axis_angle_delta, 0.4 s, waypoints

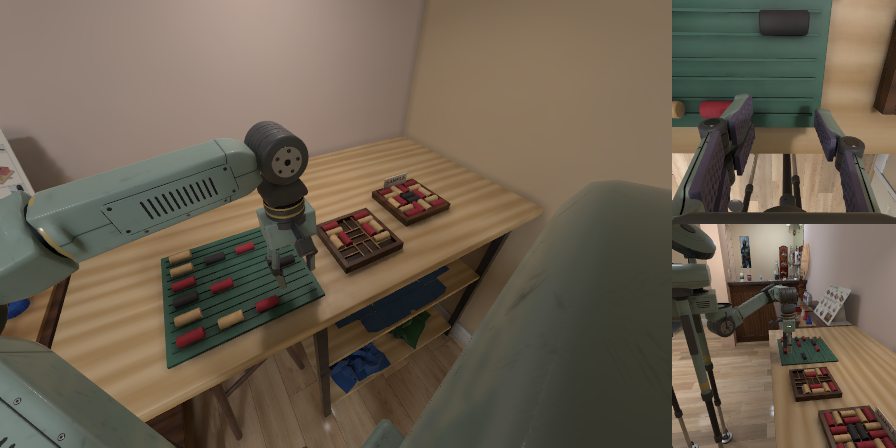R 513 -232 74, 0 -1 -100, -25 -97 1, 54. Base. Camera 217 -59 474, 55 -53 -65, -70 -72 0

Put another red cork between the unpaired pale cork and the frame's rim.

position: 0.9 7.0 -1.7; rotation: 0.82 0.58 -0.02 0.5
base: 0.0 0.0 0.0
